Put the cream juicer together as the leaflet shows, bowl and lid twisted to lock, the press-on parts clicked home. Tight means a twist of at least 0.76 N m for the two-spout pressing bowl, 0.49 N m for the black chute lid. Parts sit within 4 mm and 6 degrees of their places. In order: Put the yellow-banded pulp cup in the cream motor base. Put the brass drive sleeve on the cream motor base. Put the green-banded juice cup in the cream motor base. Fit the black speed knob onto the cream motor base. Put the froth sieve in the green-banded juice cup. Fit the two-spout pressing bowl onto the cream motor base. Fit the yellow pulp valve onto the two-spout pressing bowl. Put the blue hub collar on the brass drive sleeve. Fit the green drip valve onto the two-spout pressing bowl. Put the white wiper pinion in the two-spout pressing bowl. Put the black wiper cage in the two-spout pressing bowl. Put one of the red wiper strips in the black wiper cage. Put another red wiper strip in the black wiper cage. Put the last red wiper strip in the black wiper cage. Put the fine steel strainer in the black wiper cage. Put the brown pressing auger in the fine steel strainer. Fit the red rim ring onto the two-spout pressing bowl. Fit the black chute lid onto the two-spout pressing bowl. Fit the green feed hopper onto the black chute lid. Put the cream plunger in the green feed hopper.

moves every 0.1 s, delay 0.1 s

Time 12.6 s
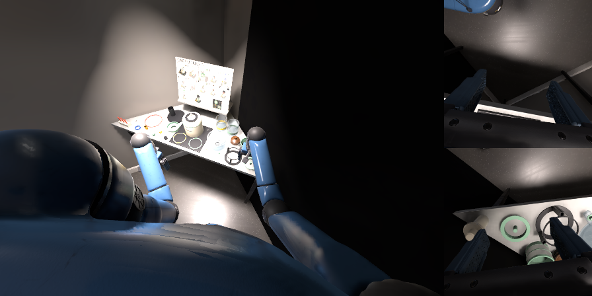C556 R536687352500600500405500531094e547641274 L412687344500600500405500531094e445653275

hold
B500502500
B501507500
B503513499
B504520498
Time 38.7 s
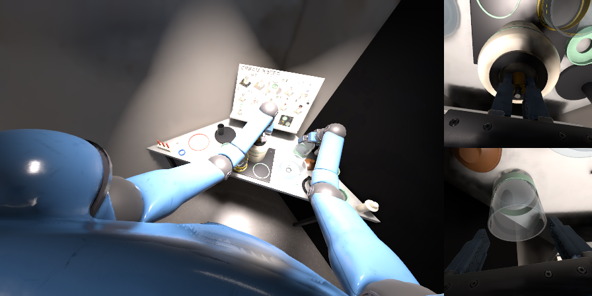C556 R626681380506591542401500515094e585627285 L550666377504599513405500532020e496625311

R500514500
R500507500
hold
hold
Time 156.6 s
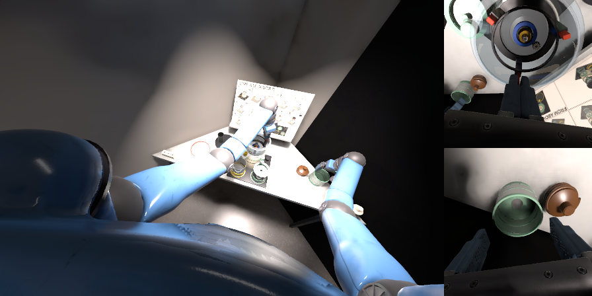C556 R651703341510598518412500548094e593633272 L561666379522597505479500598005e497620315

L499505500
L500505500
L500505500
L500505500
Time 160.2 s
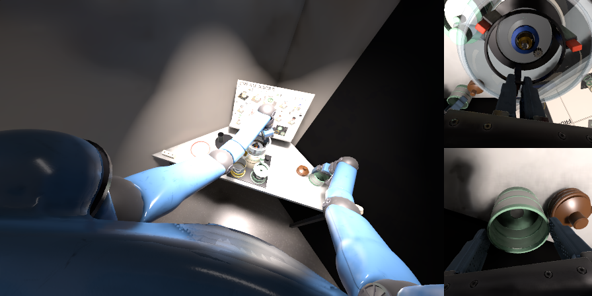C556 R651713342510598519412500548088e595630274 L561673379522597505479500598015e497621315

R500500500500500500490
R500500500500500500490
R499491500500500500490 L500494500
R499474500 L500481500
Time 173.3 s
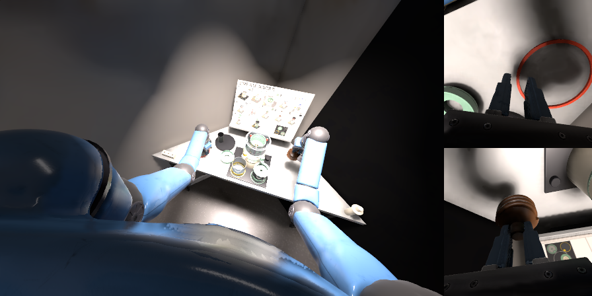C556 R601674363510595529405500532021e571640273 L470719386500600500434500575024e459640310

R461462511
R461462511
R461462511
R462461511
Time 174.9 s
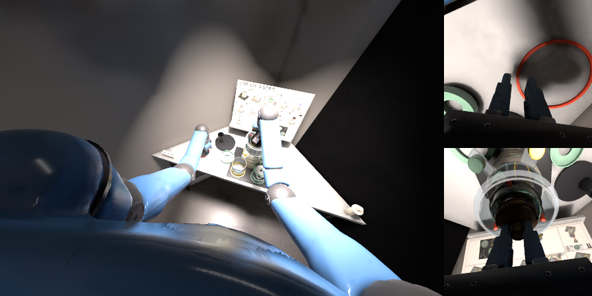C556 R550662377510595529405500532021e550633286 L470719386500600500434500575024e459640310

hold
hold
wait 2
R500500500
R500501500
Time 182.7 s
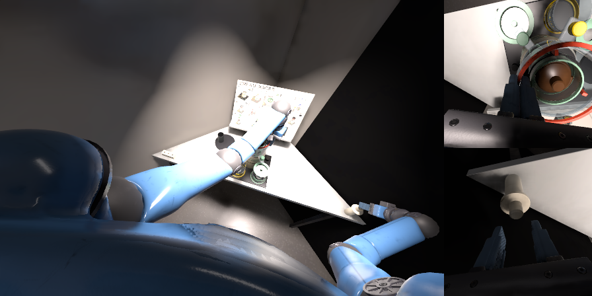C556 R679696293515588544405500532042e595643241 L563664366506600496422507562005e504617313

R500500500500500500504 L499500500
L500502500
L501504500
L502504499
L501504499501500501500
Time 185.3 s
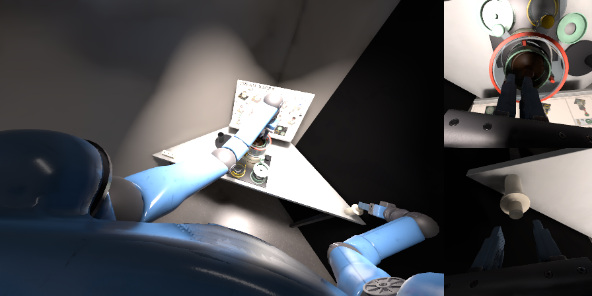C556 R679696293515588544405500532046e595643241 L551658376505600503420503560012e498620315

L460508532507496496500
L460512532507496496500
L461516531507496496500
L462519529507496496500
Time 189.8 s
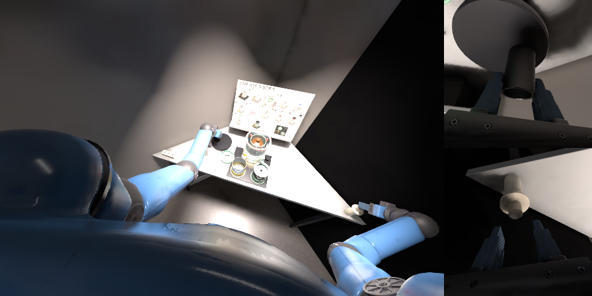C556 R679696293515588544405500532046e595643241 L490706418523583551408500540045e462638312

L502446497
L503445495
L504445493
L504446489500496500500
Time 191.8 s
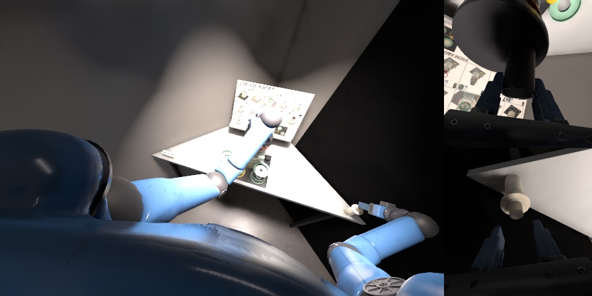C556 R679696293515588544405500532046e595643241 L540646378495583556400499493045e492636299

hold
hold
hold
hold
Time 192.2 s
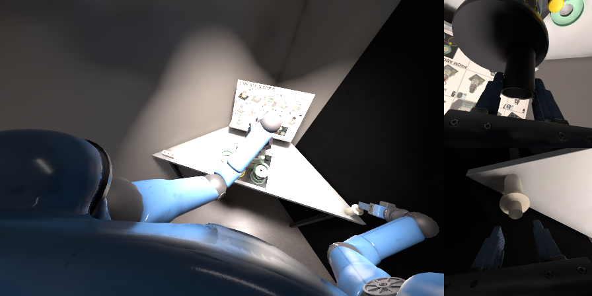C556 R679696293515588544405500532046e595643241 L541650378496583556400500493045e491637297

hold
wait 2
L499499499
hold
hold
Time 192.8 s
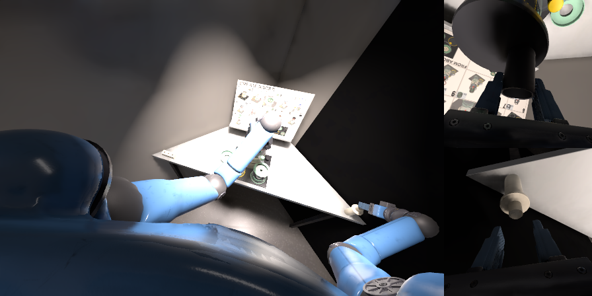C556 R679696293515588544405500532046e595643241 L541650378496583556400500493045e491637297

L500499500
hold
L500500500
L500501499
L500503499
L500505500
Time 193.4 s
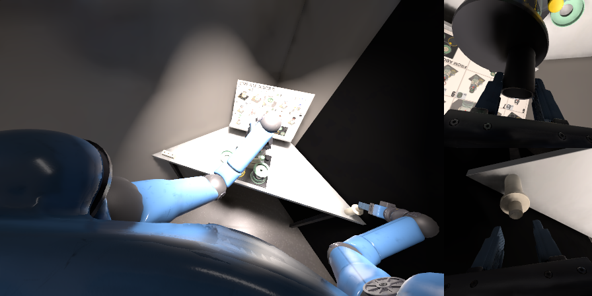C556 R679696293515588544405500532046e595643241 L541650378496583556400500493045e491637297

L500506500
L500505499
L500504499
L500503500
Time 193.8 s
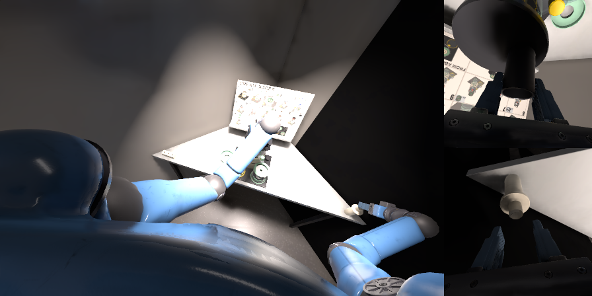C556 R679696293515588544405500532046e595643241 L541653378496583556400500493045e490638296

hold
hold
hold
hold
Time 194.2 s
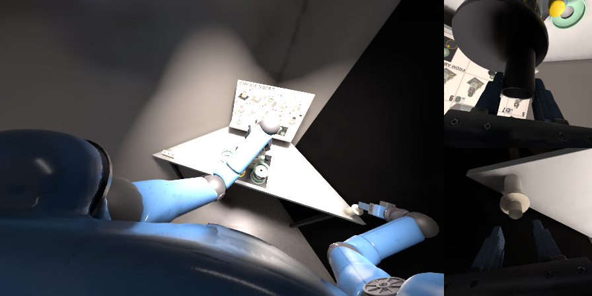C556 R679696293515588544405500532046e595643241 L541653378496583556400500493045e490638296

L500501501500507500500
L501501504500514500500
L501501504500517500500
L502500504500518500500
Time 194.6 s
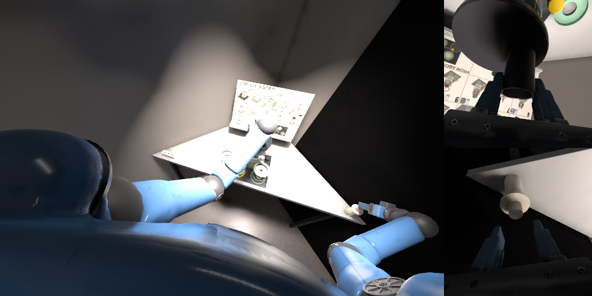C556 R679696293515588544405500532046e595643241 L541653379501583556400500503045e488639296

L502500504500517500500
L502500503500515500500
L502500502500512500500
L501500502500509500500
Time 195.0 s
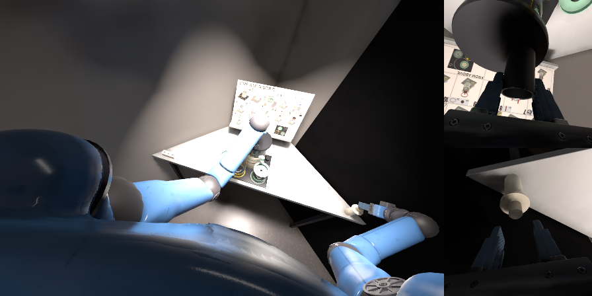C556 R679696293515588544405500532046e595643241 L542653381514583554403500526045e485640296

hold
L500500500500503500500
hold
hold
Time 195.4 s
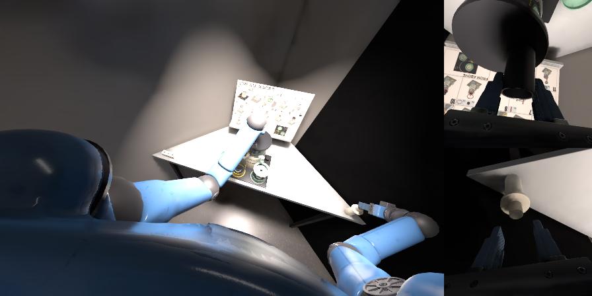C556 R679696293515588544405500532046e595643241 L542653382517583553405500531045e484640297

hold
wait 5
L500500500500503500515
hold
hold
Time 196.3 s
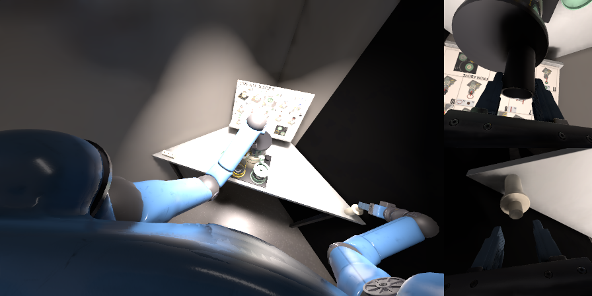C556 R679696293515588544405500532046e595643241 L542653381517583553405500531045e484640297

hold
hold
hold
L500491499
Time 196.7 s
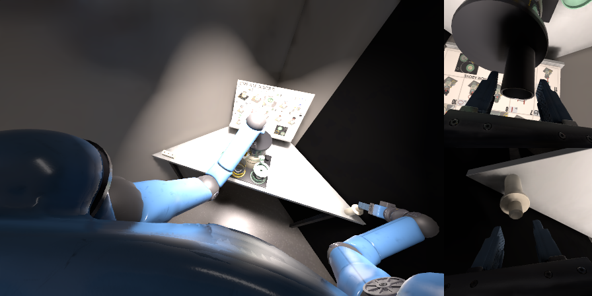C556 R679696293515588544405500532046e595643241 L542654381518583553406500533060e484641297

L500475499
L498462498
L494457496
L490465494499503500500
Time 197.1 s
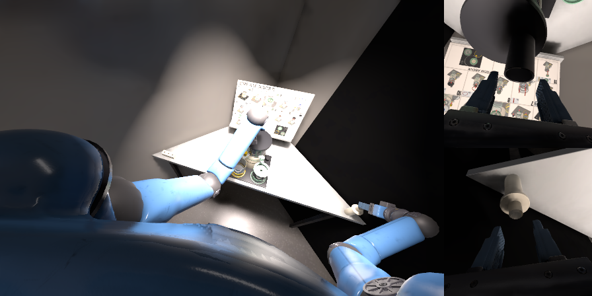C556 R679696293515588544405500532046e595643241 L542644381519583553406500534060e486638299

L487482491499507500500
L483503488499510501500
L478523486498511501500
L476536486498512501500
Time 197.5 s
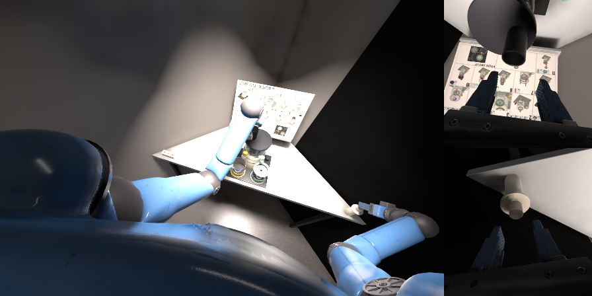C556 R679696293515588544405500532046e595643241 L536636377523584550409500542060e484639301

L475541490498513501500
L476543495498513501500
L477544501499513501500
L477544505499513501500
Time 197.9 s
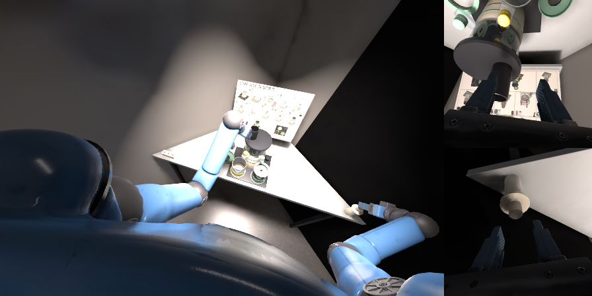C556 R679696293515588544405500532046e595643241 L526653373531585542419500559060e471647292

L478544508498513502500
L480544510498513502500
L482544510499513501500
L483546509499513501500
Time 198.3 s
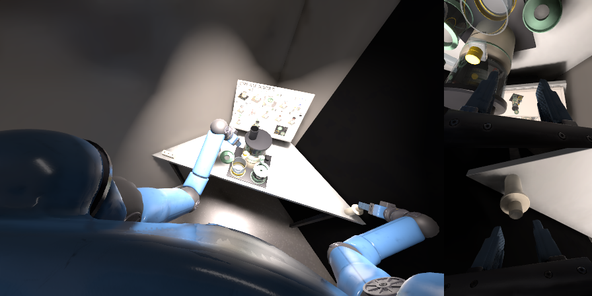C556 R679696293515588544405500532046e595643241 L516673376537587533433500575060e464649288

L486547507499512502500
L489548505500508502500
L492549504500504501500
L494546503
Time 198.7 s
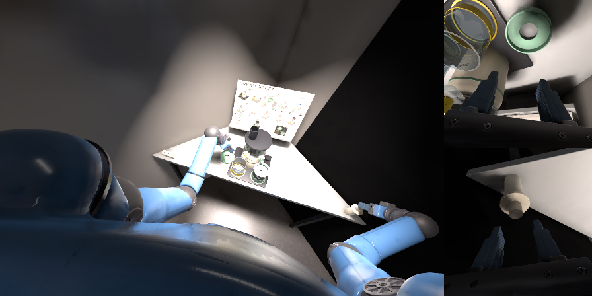C556 R679696293515588544405500532046e595643241 L510695379540588525447500585060e461649289

L496541502
L498529501
L499512500
hold
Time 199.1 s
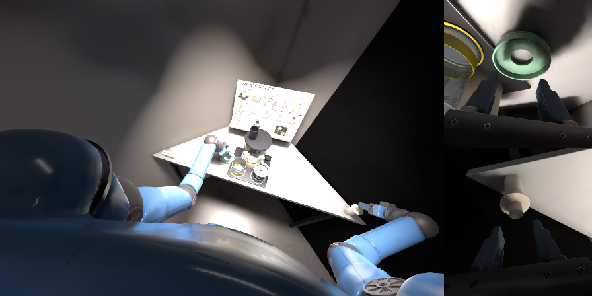C556 R679696293515588544405500532046e595643241 L508712380540588524448501586060e461649290

hold
hold
L501507501
L502514501501500499500
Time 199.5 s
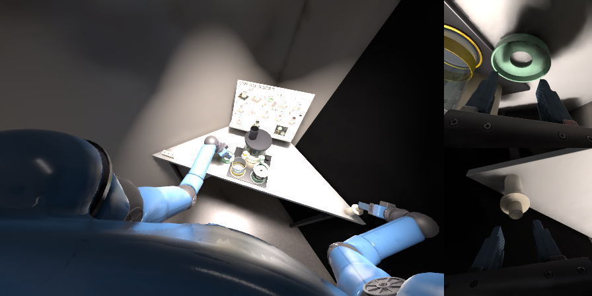C556 R679696293515588544405500532046e595643241 L508713380540588524448500585060e461649290

L501516501501500498500
L500516500
L500513500501500499500
L500510500
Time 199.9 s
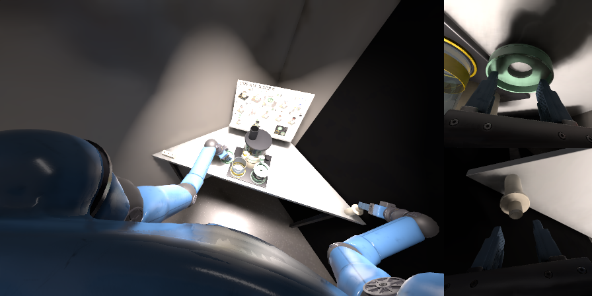C556 R679696293515588544405500532046e595643241 L508721381542587525448500586060e461648292

L499505500501499499500
L500501500
L500500499500500500500
hold
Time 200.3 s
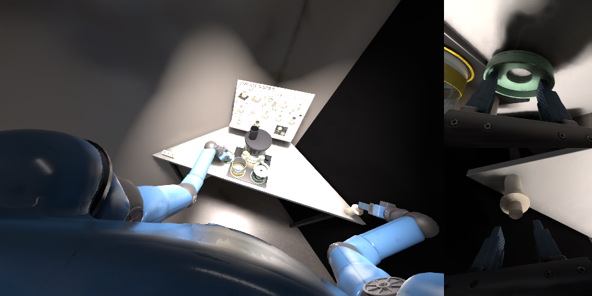C556 R679696293515588544405500532046e595643241 L508723381543586526447500585060e461648292

L500500500500500500515
hold
hold
hold
hold
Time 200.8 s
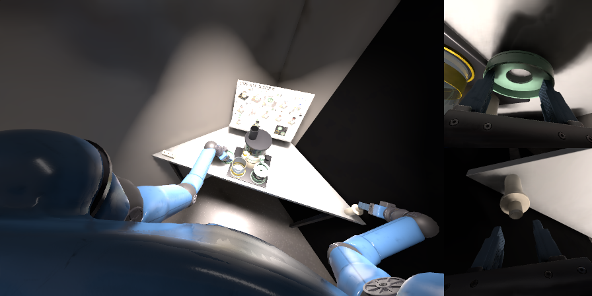C556 R679696293515588544405500532046e595643241 L508723381543587526448500585071e461648292

hold
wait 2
L500496500
L500480500
L500463500
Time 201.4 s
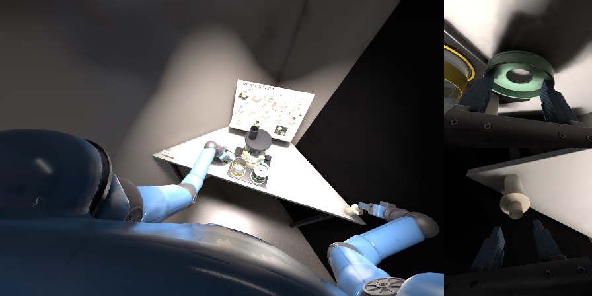C556 R679696293515588544405500532046e595643241 L508721380543587526448500585072e461648292

L500452500
L501447500500498499500
L502446500500495499500
L502446501501493499500
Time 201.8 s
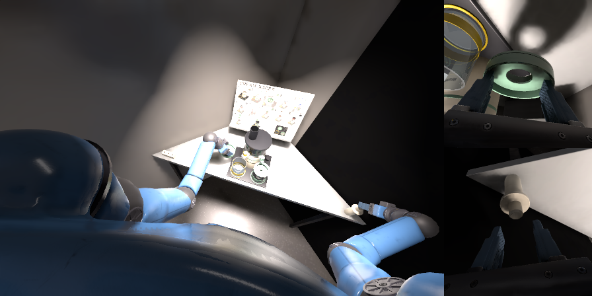C556 R679696293515588544405500532046e595643241 L509699381542586528445500584072e460650288

L503446501501493498500
L504446501501493498500
L505446501501492498500
L506446501501492498500
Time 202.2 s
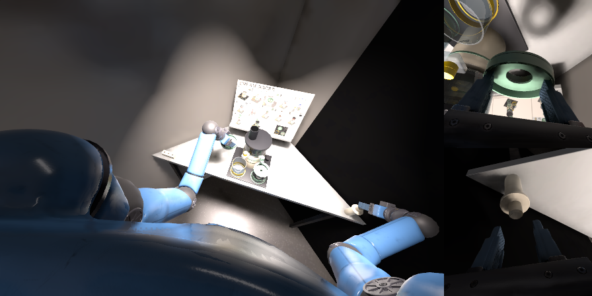C556 R679696293515588544405500532046e595643241 L510675381541585534436500577072e461650288

L508447501501492499500
L512448500502492499500
L518451499502492498500
L525454499501493498500
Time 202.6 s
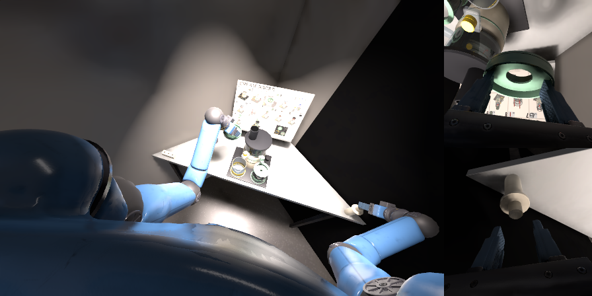C556 R679696293515588544405500532046e595643241 L514652381538583541427500568072e465647294

L534460498501495499500
L541468497501496500500
L544480498
L542492498
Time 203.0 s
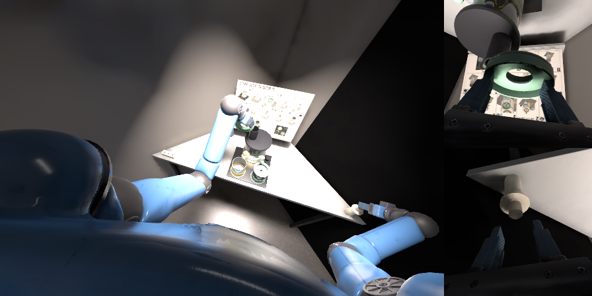C556 R679696293515588544405500532046e595643241 L530636380535582545422500562072e476641302

L530507499
L517518499
L506515499
hold
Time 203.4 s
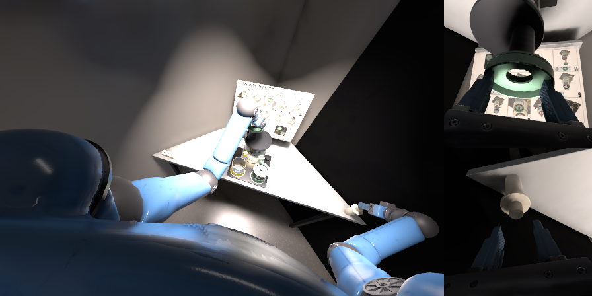C556 R679696293515588544405500532046e595643241 L542640380535582545422500562072e482639302

hold
hold
hold
L500500500
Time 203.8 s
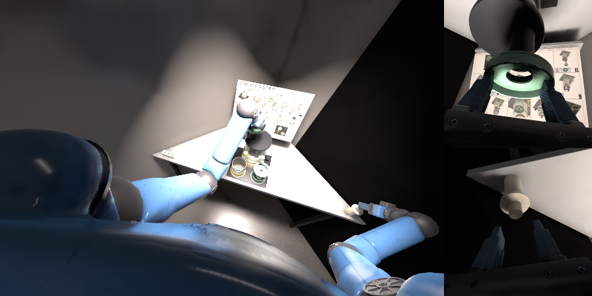C556 R679696293515588544405500532046e595643241 L542640380536582545422500562072e482639301

L500502500
L500504500500500499500
L500504500
L500503500
